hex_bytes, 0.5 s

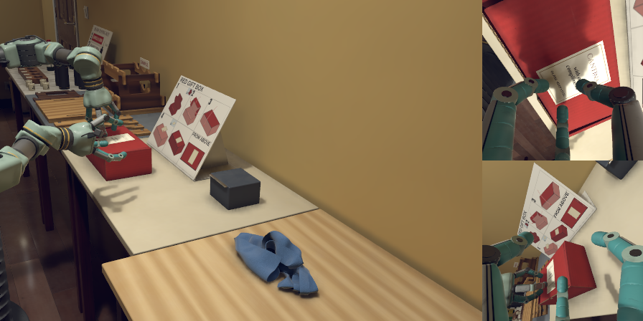R -344 458 1302, 64 24 73, -23 97 -12, 88, tips 0 -52 147, 45 26 147, -45 26 146. L -437 506 1542, 16 98 8, 75 -17 64, 42, tips 0 30 147, 26 -15 146, -25 -14 147. Base. Camera 635, 2 36 93, 100 -5 0

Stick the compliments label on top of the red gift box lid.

800800802800800800607800800800800800800800800800CD978553F800800800AF2800800800800800800800800800800800800
